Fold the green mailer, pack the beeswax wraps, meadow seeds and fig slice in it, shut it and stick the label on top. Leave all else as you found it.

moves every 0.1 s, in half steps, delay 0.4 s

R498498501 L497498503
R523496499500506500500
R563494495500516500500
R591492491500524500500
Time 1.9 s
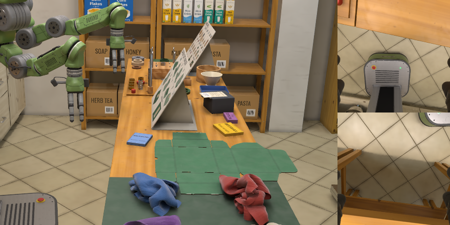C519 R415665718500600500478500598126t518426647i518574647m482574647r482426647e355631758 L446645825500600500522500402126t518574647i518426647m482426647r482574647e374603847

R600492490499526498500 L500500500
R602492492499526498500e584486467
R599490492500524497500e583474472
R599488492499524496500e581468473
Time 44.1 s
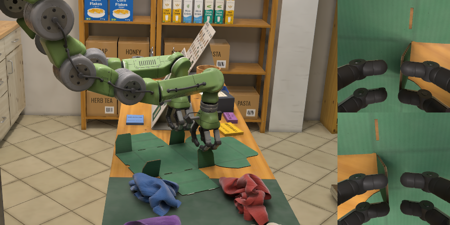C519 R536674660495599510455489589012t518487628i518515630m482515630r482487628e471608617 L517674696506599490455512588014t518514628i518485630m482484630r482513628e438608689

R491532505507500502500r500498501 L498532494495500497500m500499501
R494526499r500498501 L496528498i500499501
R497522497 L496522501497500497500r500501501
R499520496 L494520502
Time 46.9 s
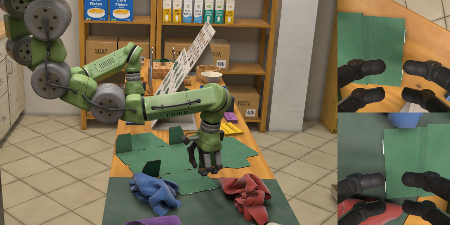C519 R533671608492598515455483588017t518483630i518517631m482517630r482483631e461614593 L474671724508598484455517588018t518517631i518483630m482483630r482518631e404626695

hold
R497498500 L497498500
hold
hold
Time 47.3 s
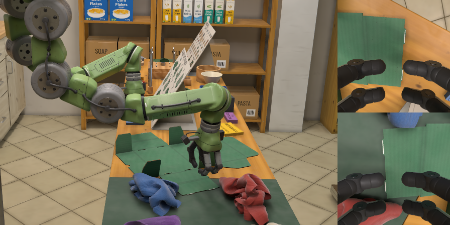C519 R533671608492599515455483588017t518483630i518517631m482517630r482483631e460614593 L474671723508598484455517588018t518517631i518483630m482483630r482518631e404626695

R494534499 L499536498
R492570499499502498500 L500570500503502500500
R492582499 L500580500
R496568501 L500568500
R496552501499500498500 L499554498502500499500
R496536501 L500536497
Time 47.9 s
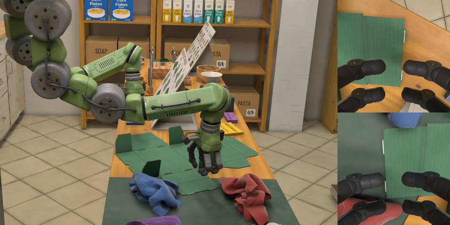C519 R532676608492599515455483588017t518483630i518517631m482517630r482483631e460616593 L473676723507599485455517588018t518517631i518483630m482483630r482518631e403628694

R495518504 L499518496
R494504505 L501506494
R491502508 L502502490
R490502510r500499501 L504502489
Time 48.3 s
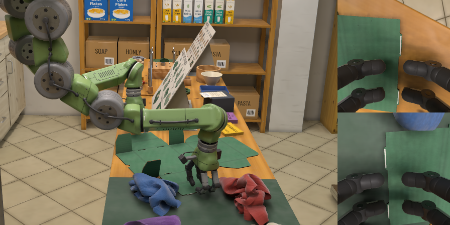C519 R532689608492599514456484588017t518483630i518517631m482517630r482483631e459620593 L474689723507599486456516588018t518517631i518483630m482483630r482518631e403630693

R492502512 L502502490
R490502513t500500501 Lr500499500
R490498513500500500500 L497498497500500500500t500499500r500499500
R490494513497500500500 L497492500501500502500
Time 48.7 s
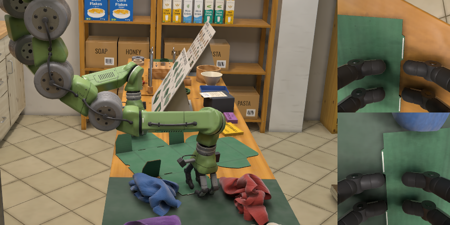C519 R531690609493599514456484588017t518483630i518517631m482517630r482483630e459620594 L475690722507599486456516588018t518517631i518483630m482483630r482517631e403630693

R492488512497500500500 L499486498504500502500r500497499
R492482509496500498500t500504499r500504499 L501480494504500502500t500497498
R492476509495500497500t500505498 L501476492505500503500t500496498
R489472512493500498500t500506498r500505498 L503472487505500503500t500495498r500495498
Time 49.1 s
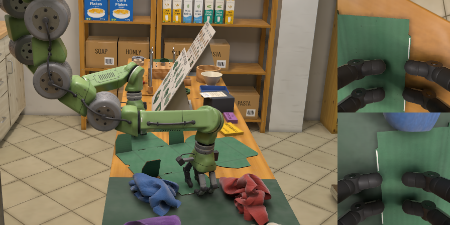C519 R530690611494599513456486588020t518480632i518517631m482517630r482480632e457620594 L475690722507599487456515589020t518519631i518483630m482483630r482519632e403630693

R487468516496500498500t500507497r500506497 L506466482504500502500r500494497
R486466521r500507496 L509464477t500494497
R483466527t500508496r500507496 L511466473t500493497r500493497
R481470531t500508496r500507497 L513470469r500493497
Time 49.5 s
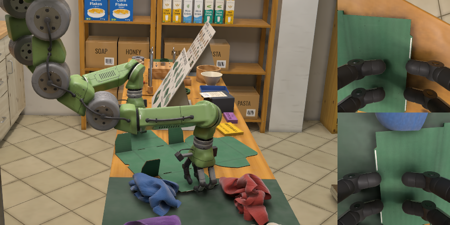C519 R530686612496600509455490589021t518479633i518517631m482517630r482479633e455620595 L475686722505599491456510589021t518520632i518483630m482483630r482520632e403629692

R479478538t500508496r500507497 L515476462t500493497
R477484542e490490510 L519482456t500494498e506500495
R474490544r500503500 L519490456t500496500e512496490
R476496543t500502501r500500502 L519496456r500499501
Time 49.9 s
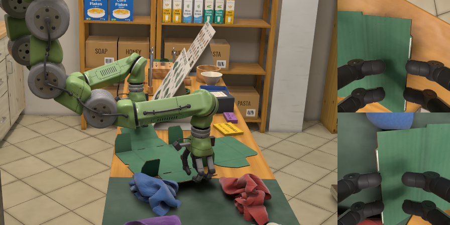C519 R528678615498600507455492589019t518481631i518517631m482517630r482482630e454619596 L476678718505600493455508589020t518519631i518483630m482483630r482518630e405628691

R476502543503500503500t500500503r500498503 L519500456497500500500t500500502r500501502
R474508541505500503500t500498504r500496504 L519506456493500498500t500502503r500503503
R476514540507500505500t500497504r500495504 L519514456492500496500t500503503r500504503
R478520536508500506500t500496504r500494504 L517520461492500496500t500504503r500505503
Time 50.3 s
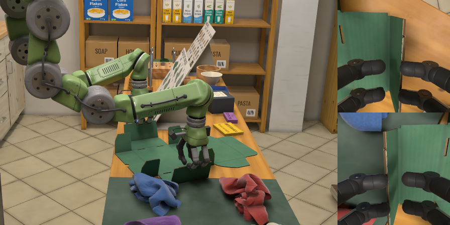C519 R524674623497600508455492589013t518488627i518517631m482517630r482488627e452617599 L480674711504600493455508589014t518513627i518483630m482483630r482512627e407627689

R481526534509500505500t500495504r500493504 L515524465492500496500t500505504r500506504
R481528528508502504500t500494504r500493504 L512526470492500496500t500506504r500506504
R487516519t500495502r500498500 L506516479t500504503
R494498505503500500500r500501499 L499500493r500501500
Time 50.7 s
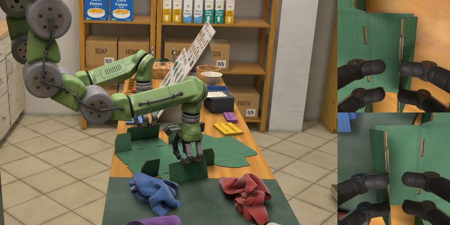C519 R520674631495599510455489589012t518488628i518517631m482517630r482488628e450617600 L484674703505599490456512589013t518512628i518483630m482483630r482512628e408627688

R501468486t500498500 L489470512
R506442472r500501499 L481440524499500498500t500500499
R496426473 L474426516r500499499
R482428478t500502499 L470428501
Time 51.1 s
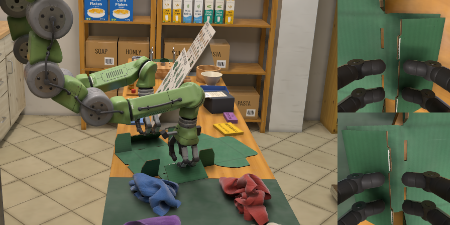C519 R517679637493599515456484588018t518482632i518517631m482517630r482481632e449619601 L487679697507599485456517588019t518518632i518483630m482483630r482518632e409628686

R481454487 L478454495t500499499
R492482494
L500498500t500499499
hold
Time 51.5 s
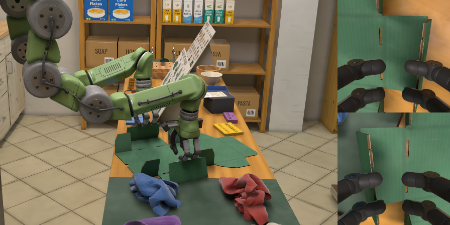C519 R517668632493599516456483588020t518481632i518517631m482517630r482483631e448616599 L483667700508598485456518588020t518519632i518483630m482483630r482518631e407626687

hold
hold
Lt500502502i500497502m500498502r500502502
Lt500513511i500486511m500486511r500514511
